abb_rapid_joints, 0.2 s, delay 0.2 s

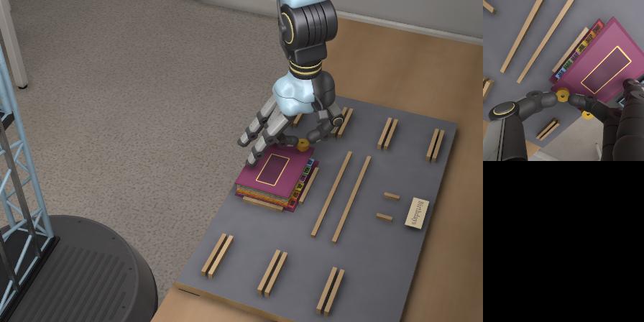R joints -27 74 -23 98 72 24 100, 673 89 74, 1 2 -100, -87 -50 -2, 16, tips 0 -22 158, 30 111 167, 0 18 160, -30 113 167. Torso joints 851. Camera 867 -978 1002, -21 71 -67, 96 28 -1
MoveAbsJ [-26.5,74.3,-22.9,98.4,72.4,24.0,99.7], vmax, fine, tool0;
g_MoveTo 16.4;
Set_thumb [0.0,-22.1,158.1];
Set_index [30.3,111.2,167.4];
Set_middle [0.0,17.6,160.0];
Set_ring [-30.3,112.9,166.8];
Set_torso [851.0];

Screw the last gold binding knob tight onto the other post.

MoveAbsJ [-31.1,76.3,-28.3,98.2,77.8,28.5,138.7], vmax, fine, tool0;
g_MoveTo 2.4;
Set_thumb [0.0,-21.1,157.8];
Set_index [30.3,110.8,167.7];
Set_middle [0.0,16.0,159.6];
Set_ring [-30.3,114.4,165.8];
